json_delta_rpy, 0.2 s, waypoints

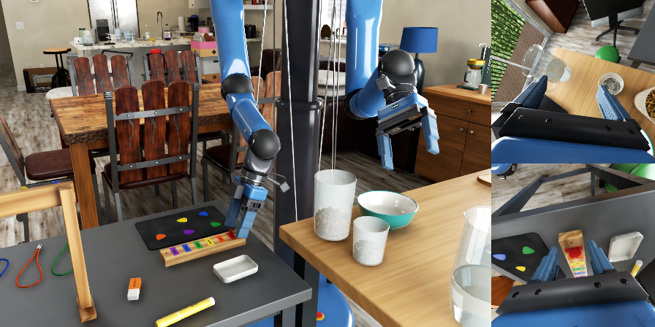R 556 -25 43, 26 -25 -93, 71 71 1, 56. L 566 355 277, 68 18 -71, -37 -75 -55, 94. Camera 1447 283 572, -89 -28 -35, -30 95 -1

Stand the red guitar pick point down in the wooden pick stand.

{"right": {"position": {"x": -1.7, "y": 0.6, "z": 15.7}}, "left": {"position": {"x": -0.1, "y": -0.1, "z": 0.1}}}
